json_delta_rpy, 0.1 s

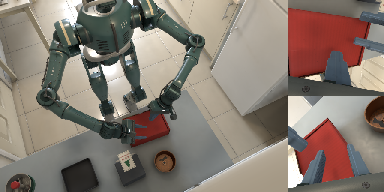R 578 -45 124, 17 77 -62, 87 -41 -27, 41. L 533 21 137, 4 -47 -88, -18 -87 46, 0. Base. Camera 906 -219 1217, -41 21 -88, 43 90 2

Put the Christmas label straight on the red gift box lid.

{"right": {"position": {"x": 0.2, "y": -4.1, "z": 0.0}, "rotation": {"roll": 2.6, "pitch": 1.2, "yaw": -3.1}, "grip": 0.24}, "left": {"position": {"x": 6.1, "y": 1.0, "z": 0.3}, "rotation": {"roll": 0.8, "pitch": 1.8, "yaw": 0.7}}}
